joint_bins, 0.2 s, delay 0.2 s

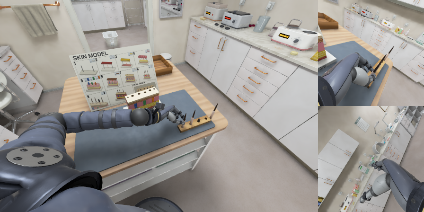R joints 63 102 -16 142 -137 101 -16, 375 -474 523, 98 -20 0, -20 -97 -11, 96, tips 15 -12 123, 21 106 124, 4 106 125, -13 107 122, -28 104 102. L joints 35 56 -61 123 20 -33 109, 495 77 79, 13 -82 -56, -99 -16 0, 0, tips 15 -35 124, 17 -57 125, 6 -44 70, -10 -40 62, -21 -39 56. Torso joints 696. Base. Head 25 47. Camera 123 33 558, 62 29 -73, 42 -91 0

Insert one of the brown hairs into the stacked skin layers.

128 128 128 128 128 128 128 255 128 128 128 128 128 128 128 128 128 128 128 128 128 128 128 132 129 128 131 133 124 127 0 128 128 128 128 128 128 128 128 127 128 128 128 128 128 127 128 128 128 128 128 128
